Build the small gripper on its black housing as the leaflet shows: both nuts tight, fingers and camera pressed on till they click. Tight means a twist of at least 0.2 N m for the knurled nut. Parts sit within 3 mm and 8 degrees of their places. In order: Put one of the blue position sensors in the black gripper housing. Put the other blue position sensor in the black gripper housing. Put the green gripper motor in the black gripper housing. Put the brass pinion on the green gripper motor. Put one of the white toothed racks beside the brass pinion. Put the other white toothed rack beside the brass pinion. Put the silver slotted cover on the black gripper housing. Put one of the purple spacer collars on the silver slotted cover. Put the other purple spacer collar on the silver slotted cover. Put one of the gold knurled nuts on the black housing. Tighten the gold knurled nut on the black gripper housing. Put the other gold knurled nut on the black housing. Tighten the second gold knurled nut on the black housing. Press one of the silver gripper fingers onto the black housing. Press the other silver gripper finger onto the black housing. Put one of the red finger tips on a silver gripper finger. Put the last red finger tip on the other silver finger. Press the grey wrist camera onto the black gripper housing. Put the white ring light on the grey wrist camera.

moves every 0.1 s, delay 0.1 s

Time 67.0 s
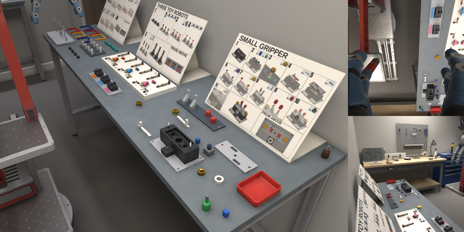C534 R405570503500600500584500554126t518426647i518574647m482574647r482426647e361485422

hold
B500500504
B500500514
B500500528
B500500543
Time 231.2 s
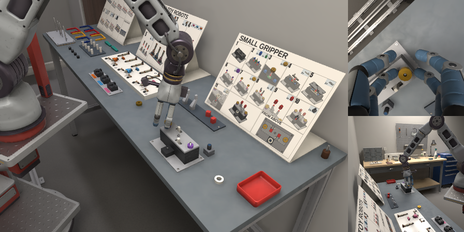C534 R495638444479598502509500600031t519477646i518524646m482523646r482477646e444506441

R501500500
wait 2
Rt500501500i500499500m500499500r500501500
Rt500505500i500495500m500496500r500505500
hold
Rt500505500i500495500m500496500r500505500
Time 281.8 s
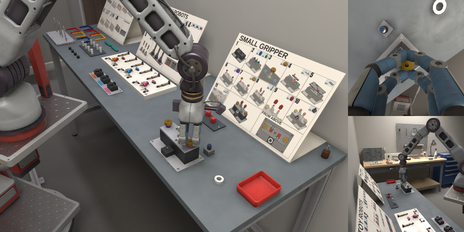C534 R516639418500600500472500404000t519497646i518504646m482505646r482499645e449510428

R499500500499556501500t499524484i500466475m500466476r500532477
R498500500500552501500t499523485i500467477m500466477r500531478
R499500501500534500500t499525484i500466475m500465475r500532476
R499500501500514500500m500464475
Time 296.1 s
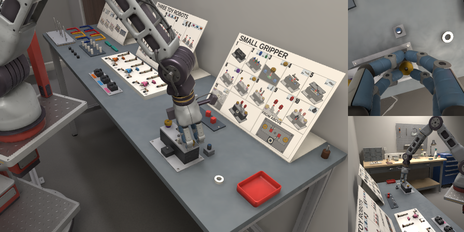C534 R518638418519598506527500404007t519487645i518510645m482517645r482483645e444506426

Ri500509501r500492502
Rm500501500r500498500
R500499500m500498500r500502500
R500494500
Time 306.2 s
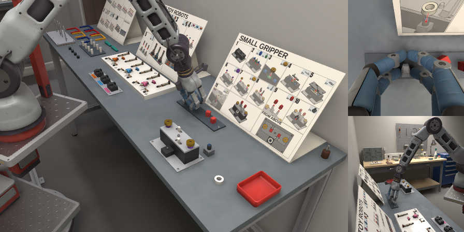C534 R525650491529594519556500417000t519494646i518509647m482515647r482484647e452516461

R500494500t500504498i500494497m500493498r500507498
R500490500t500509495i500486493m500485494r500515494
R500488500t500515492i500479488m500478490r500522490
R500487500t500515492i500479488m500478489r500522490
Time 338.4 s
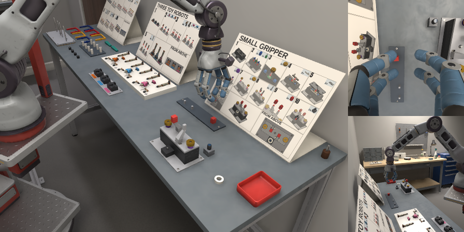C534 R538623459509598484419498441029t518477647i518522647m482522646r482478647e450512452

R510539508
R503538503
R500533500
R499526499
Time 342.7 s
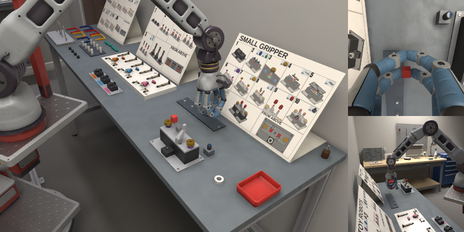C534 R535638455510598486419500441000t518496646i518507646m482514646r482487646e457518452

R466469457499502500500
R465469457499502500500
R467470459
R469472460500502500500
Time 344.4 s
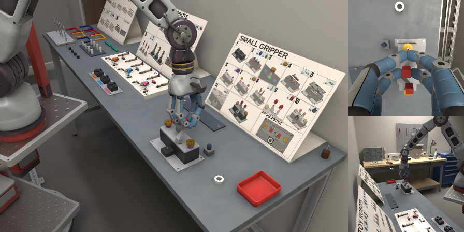C534 R514625423510598483417499444000t518496646i518507646m482514646r482487646e436500436

hold
hold
hold
R498503499500500499500
R495506497501501498500
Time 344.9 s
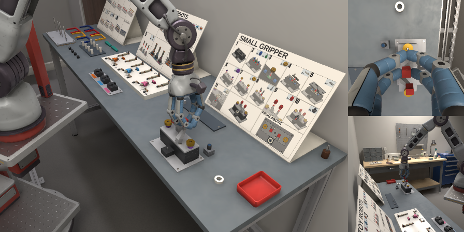C534 R514625423510598483417499444000t518496646i518507646m482514646r482487646e436500436

R492506495502501495500
R492504495503500494500
R494502496503500495500
R497502498
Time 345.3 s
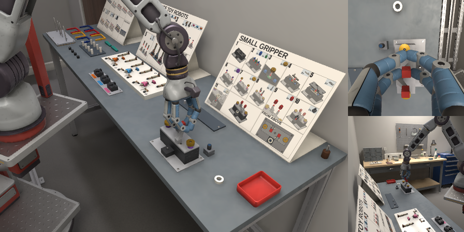C534 R512627422516598486417506445000t518496646i518507646m482514646r482486646e434499435

R501502501500500500500
R505503503
R506503504499500502500
R504502503
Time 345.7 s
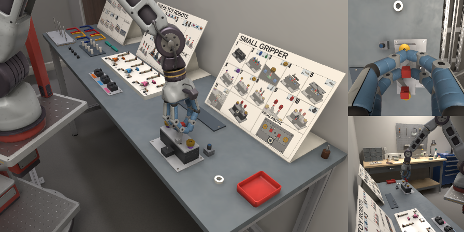C534 R512628422517598487417507445000t518496646i518507646m482513646r482486646e434499435

hold
hold
hold
Rt500507496i500488494m500487494r500514494
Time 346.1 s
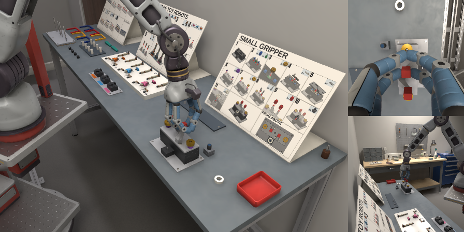C534 R513628422516598486417506445000t518496646i518507646m482513646r482486646e436500435

Rt500498499i500498498m500495498r500506498
Rt500488501i500509500m500503500r500498500
Rt500486501i500512501m500505501r500495500
R501500500m500506501r500495500
R501500500
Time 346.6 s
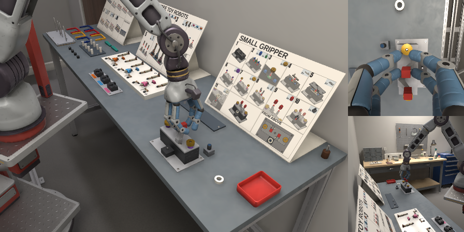C534 R513628422516598486417506445015t518483647i518515646m482517646r482483646e436500435

Rm500502500r500499500
hold
R500496500i500501500m500499500
R500491500
R500486500
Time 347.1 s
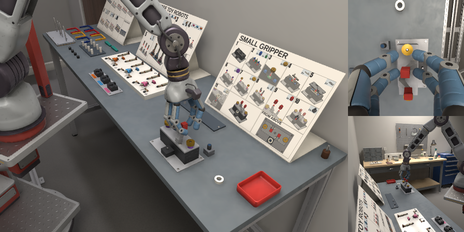C534 R513628422516598486417506445022t518481647i518518646m482520647r482481646e436500435

R500485500
R500489500
R500495500
R500499500
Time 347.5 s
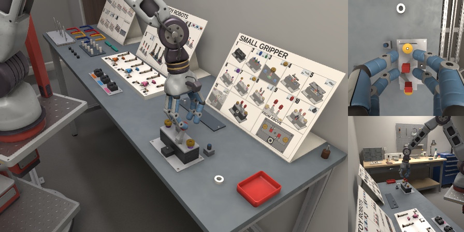C534 R513622422516598486417506445022t518481647i518519646m482519647r482481646e432498435

hold
Ri500501500m500501500
R502497500500496500500t500496500i500504500m500504500r500496500
R505492501500491501500t500493500i500507500m500507500r500493500
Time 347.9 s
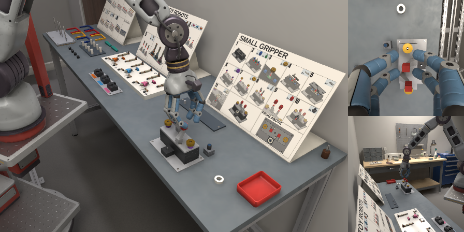C534 R513622423516598486417506445023t518481647i518519646m482519647r482481646e432498435

R511489502500480501500
R518491503500468501500i500504500m500504500
R523495503499458501500
R525498504499454502500
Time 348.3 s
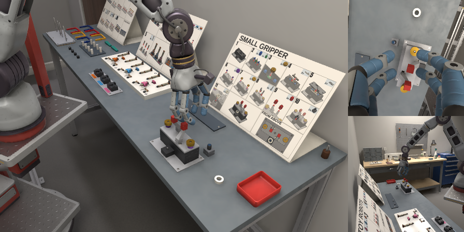C534 R519618423519598492439505421036t518474647i518526647m482526647r482474646e432498435

R525500505499452502500
R524501506499452501500
R522505506499452500500
R521510505499452500500
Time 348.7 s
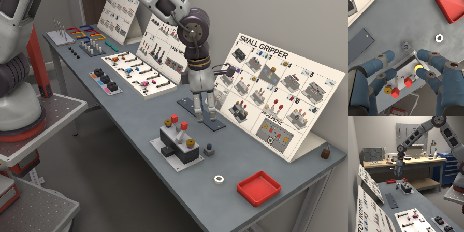C534 R529619426518598502501502400036t518474647i518526647m482526647r482474646e439502433

R518520504499458500500
R514529504499467500500
R508536503499480500500
R503537501500491500500
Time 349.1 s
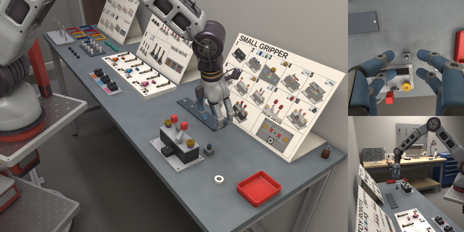C534 R535628428514598509552500415036t518474647i518526647m482526647r482474646e448509431

R500532500
R500526500
R500518500
hold
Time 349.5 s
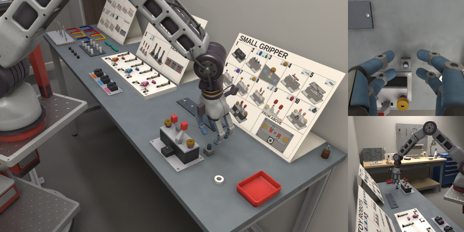C534 R536640428514598510556501417036t518474647i518526647m482526647r482474646e455516430

hold
hold
R500501500
R499506500499501499500
R498513500499502499500
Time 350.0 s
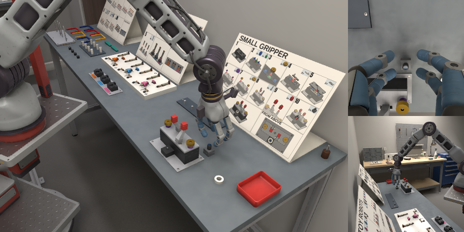C534 R536641428514598510556501417036t518474647i518526647m482526647r482474646e456517430

R498518500500502500500
R500521500
R500520500
R500517500
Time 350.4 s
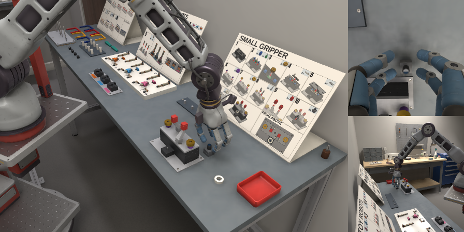C534 R535648428515598509554500416036t518474647i518526647m482526647r482474646e458519429

R500510500
hold
hold
hold
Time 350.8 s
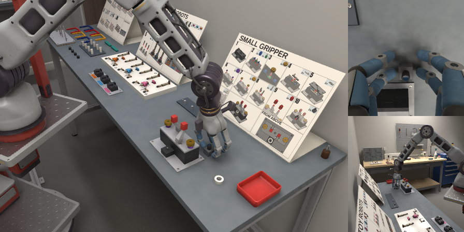C534 R535653428515598509554500416036t518474647i518526647m482526647r482474646e461522429

Rt500504500i500497500m500496500r500503500
Rt500507500i500493500m500493500r500507500
Rt500510500i500490500m500490500r500510500
Rt500505500i500495500m500494500r500505500
Rt500504500i500495500m500498500r500501500
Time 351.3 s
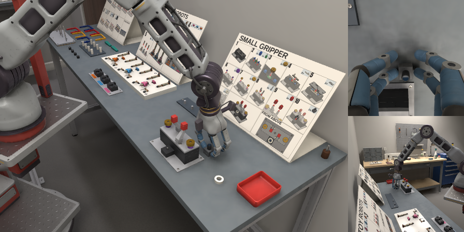C534 R535652428515598509554500416024t518481647i518521647m482520647r482479647e461522429

Rt500502499i500497499m500495498r500504499
Rt500507497i500490496m500487495r500512496
Rt500511495i500483493m500480492r500520492
Rt500512495i500482492m500476490r500524490
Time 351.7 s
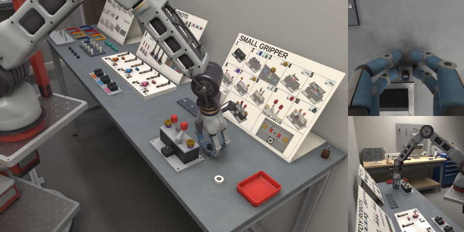C534 R535652428515598509554500416012t518486645i518514645m482518647r482480647e460522429

Rm500477490
R500496500i500493496
R500489500t500504498i500494497m500479491r500522491
R500483500t500503499i500495498m500480492r500520492
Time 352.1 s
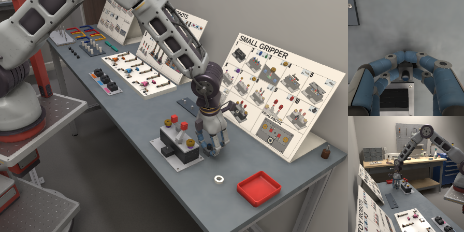C534 R535652428515598509554500416000t518493643i518504641m482517646r482481646e460522429

R500482500i500496498m500481492
R500486500t500502498r500519492
R500492500t500502499i500497499m500482493r500518493
Rt500501499i500498499m500483493r500517493
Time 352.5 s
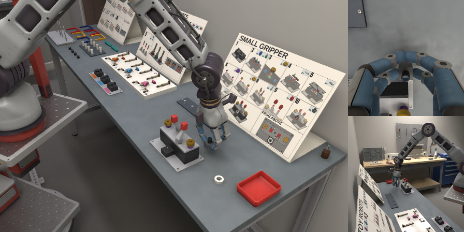C534 R535645428515598509554500416000t518492643i518505642m482517646r482481646e457518430

Rt500503499i500495498m500480492r500520492
Rt500504498i500494497m500480491r500521491
R500495500m500479491
R500485500
R499468500t500504498
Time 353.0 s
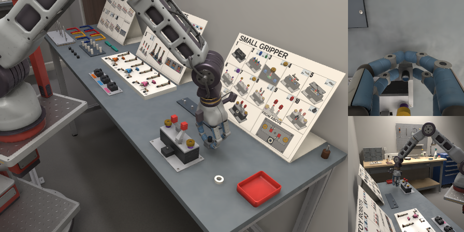C534 R535644428515598509554500416000t518492643i518504642m482517646r482481646e457518430

R499452500500499500500
R495447501500489500500
R487455502500472500500
R480469503500458500500
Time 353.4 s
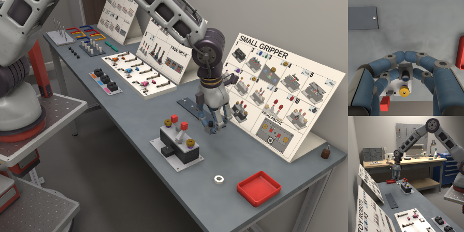C534 R534628428515598510558500419000t518492643i518504642m482517646r482481646e449510430

R477482503500452500500
R477491502500451501500
R477496501500451501500
R476498501499451500500
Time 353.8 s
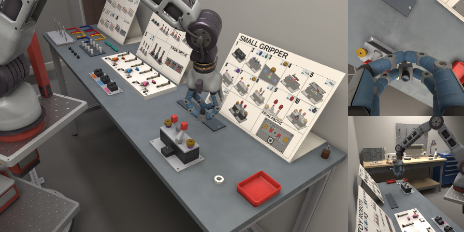C534 R526618429506598516595499469000t518492643i518504642m482517646r482481646e443505430

R476499500500451500500
R476499499500451500500
R477501497500451501500
R477500497499451500500
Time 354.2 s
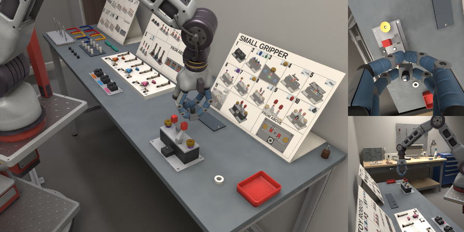C534 R516618429495599516593499536000t518492643i518504642m482517646r482481646e440503430

R479501495499451500500
R478500494500451500500
R479501494500451500500
R480502494500451500500
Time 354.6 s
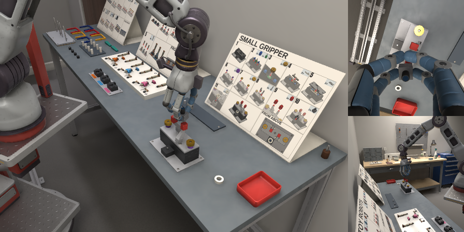C534 R506618427486599508549499587000t518492643i518504642m482517646r482481646e438501431

R482505494500451500500
R483510494500452500500
R484517494499452500500
R488525495499461500500
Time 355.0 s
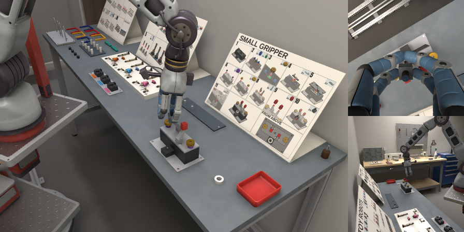C534 R498620424484599498482499598000t518492643i518504642m482517646r482481646e434499433

R493533497500475500500
R497535498500489500500
R499531499
R499521500
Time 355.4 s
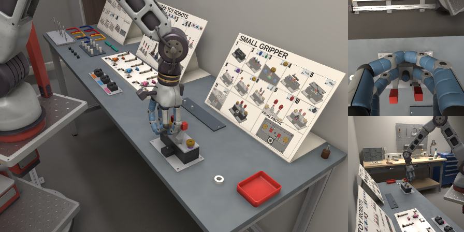C534 R495632423486599492445499584000t518492643i518504642m482517646r482481646e438502433

hold
hold
hold
hold
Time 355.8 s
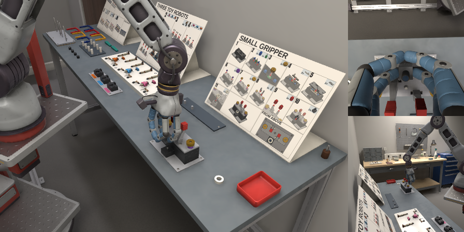C534 R495638423486599492445500584000t518492643i518504642m482517646r482481646e441504433

R502506501499500500500
R503513501498501500500
R502517501
R501515501
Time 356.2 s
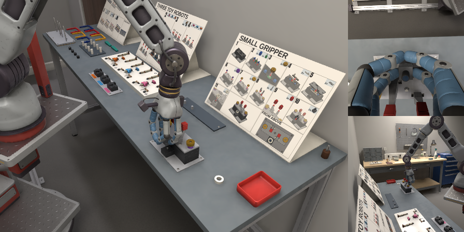C534 R495641423486599490446501584000t518492643i518504642m482517646r482481646e443505433

R500513500
R500510500
hold
hold
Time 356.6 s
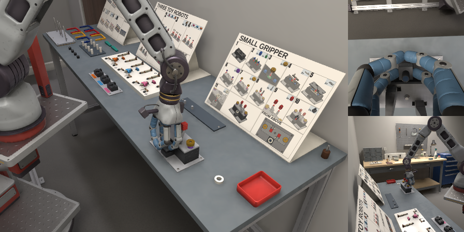C534 R495646423486599490446501584000t518492643i518504642m482517646r482481646e447508433

R500500500
hold
hold
R500503500
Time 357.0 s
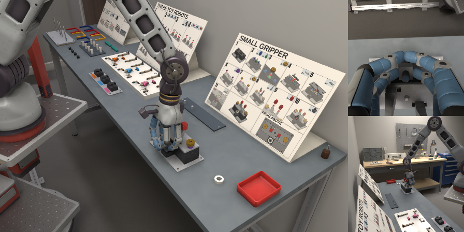C534 R495646423486599490446501584000t518492643i518504642m482517646r482481646e447508433

R501506500
R501508500
R500507500
R500507500t500505498i500494497r500521492
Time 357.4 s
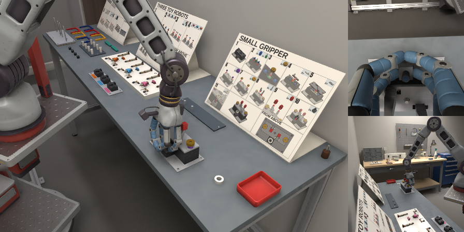C534 R495648423487599490446501584000t518492643i518504642m482517646r482481646e448509433

Ri500493497m500478491r500522492
Ri500493496
Rr500522491
R501505501
R501503501
R501501501
R501499500
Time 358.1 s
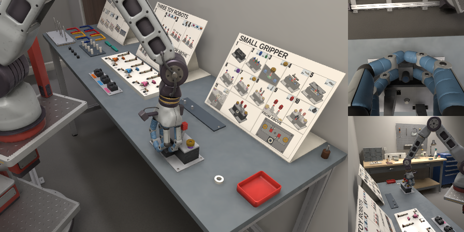C534 R495648423487599490446501584000t518492643i518504641m482517645r482481645e448509433

R501498500499500500500
hold
R501499501
hold
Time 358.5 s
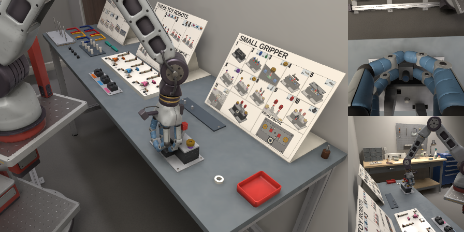C534 R495647423487599490446502584000t518492643i518504641m482518646r482481646e448509433

hold
Rt500503498i500495498m500480492r500520492
R501500500t500496501i500505501m500490496r500511496
Rt500487503i500516505m500502500r500499500
Rt500485504i500519505m500506501r500495501
Rm500506501r500495501
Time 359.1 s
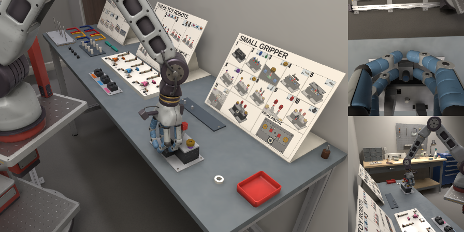C534 R495647423487599489446502584013t518484645i518513644m482520646r482480646e448509433

Rm500505500r500495501
Rm500502500r500498500
hold
R500499500
R500493500
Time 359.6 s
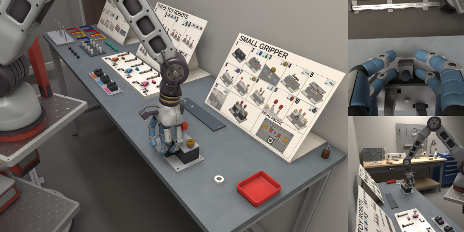C534 R496647423487599489446502584031t518476647i518523646m482524647r482476647e448509433

R500485500
R499481500
R499482500
R500489500
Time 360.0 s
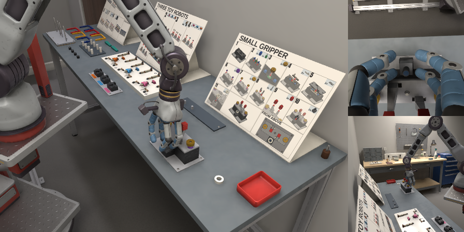C534 R495642423487599490446502584031t518476647i518523646m482524647r482476646e444506434

hold
hold
R500500500
R500498500t500498500i500502500m500501500r500499500
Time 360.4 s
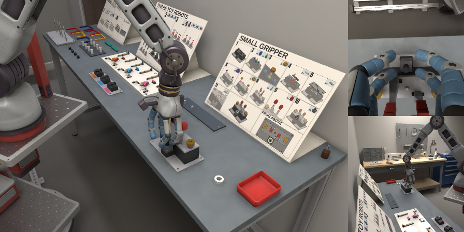C534 R495639423487599490446502584031t518476647i518523646m482524647r482476646e443505434

R500490500t500497500i500503500m500502500r500498500
R501480499
R507467495
R516460488
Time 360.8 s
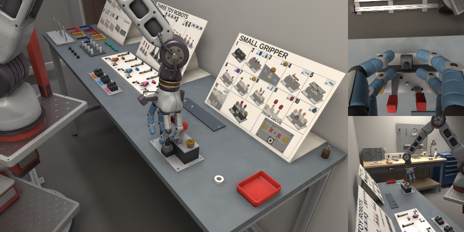C534 R496634423487599489446502584036t518474647i518526647m482526647r482474647e440503434

R531468476
R543484466501500501500
R551496460
R551499460500500501500
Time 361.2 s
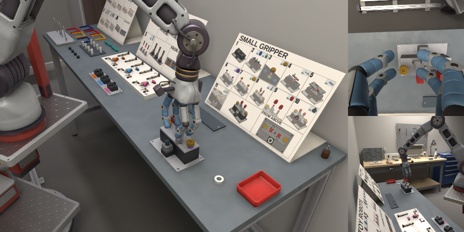C534 R510623412486599490446501584037t518473647i518526647m482526647r482474647e441504430

R550504461
R547510464500500500500
R535522473
R522534483
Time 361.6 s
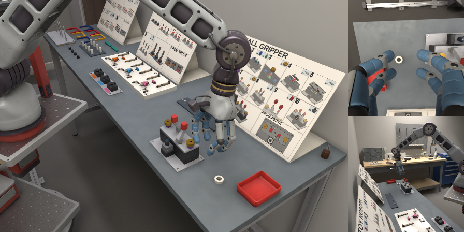C534 R529626397485598491446500584037t518473647i518526647m482526647r482474647e455517422

R509539492
R503539497
R500533501
R500526501
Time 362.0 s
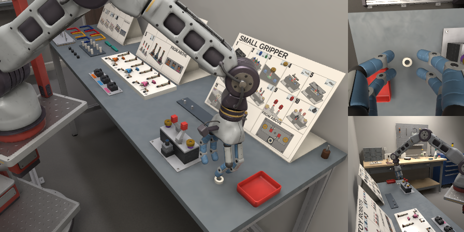C534 R533641394485598491446500584037t518473647i518526646m482526647r482474647e463528418

R500514500500500500500
hold
hold
hold
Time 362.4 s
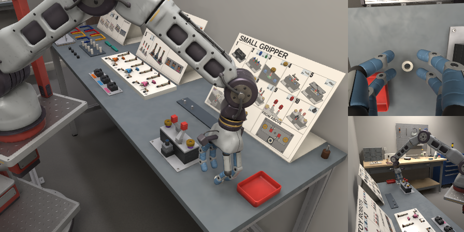C534 R533646394485598491446500584037t518473647i518526647m482526647r482474647e466531418

R500508502
R500515503
R499520503
R499518501
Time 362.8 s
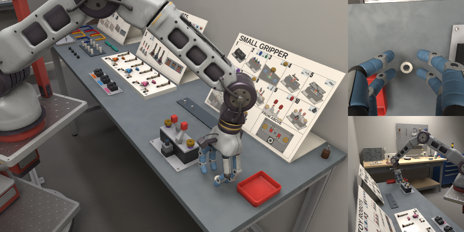C534 R533650395485598491446500584037t518473647i518526646m482526647r482474647e467533418

R500512500
hold
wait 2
Rt500504500i500497500m500497500r500503500
Rt500508500i500493500m500493500r500507500
